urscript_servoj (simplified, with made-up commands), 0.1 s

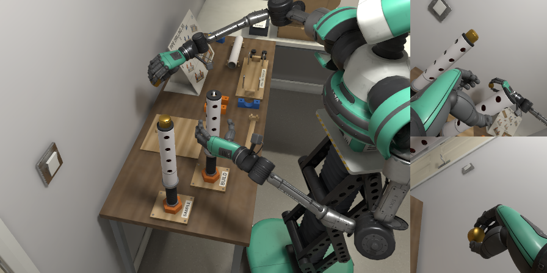R joints 74 74 -93 82 3 17 57, 603 -394 328, 64 5 -76, 58 62 52, 28, tips 14 24 124, 21 67 126, 4 67 126, -12 61 122, -28 63 109. L joints 10 24 -34 113 68 -21 50, 432 -73 378, -3 -100 -2, -100 3 0, 76, tips 15 -1 124, 21 -92 125, 4 -92 125, -12 -93 122, -27 -94 108. Torso joints 445. Base. Camera 588 718 1114, -11 -70 -70, -99 14 1
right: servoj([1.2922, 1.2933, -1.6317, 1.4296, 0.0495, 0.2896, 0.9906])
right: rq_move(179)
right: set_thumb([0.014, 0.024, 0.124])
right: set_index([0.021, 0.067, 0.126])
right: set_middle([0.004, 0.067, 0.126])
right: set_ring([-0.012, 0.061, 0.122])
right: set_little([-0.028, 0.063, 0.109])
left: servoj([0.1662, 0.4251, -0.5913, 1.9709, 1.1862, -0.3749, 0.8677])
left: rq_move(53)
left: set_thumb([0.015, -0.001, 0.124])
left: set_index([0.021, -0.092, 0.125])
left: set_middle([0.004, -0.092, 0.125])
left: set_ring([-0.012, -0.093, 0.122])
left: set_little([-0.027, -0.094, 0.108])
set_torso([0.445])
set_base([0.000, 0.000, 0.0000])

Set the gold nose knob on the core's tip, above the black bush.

right: servoj([1.6136, 1.2384, -1.8564, 1.4054, -0.3468, 0.5055, 1.1725])
right: rq_move(219)
right: set_thumb([0.015, 0.041, 0.120])
right: set_index([0.020, 0.055, 0.122])
right: set_middle([0.004, 0.061, 0.124])
right: set_ring([-0.012, 0.062, 0.122])
left: servoj([0.1832, 0.4057, -0.6308, 1.9340, 1.2425, -0.3392, 0.8169])
left: set_thumb([0.015, -0.001, 0.125])
left: set_index([0.021, -0.093, 0.125])
set_base([0.000, 0.000, 0.0003])
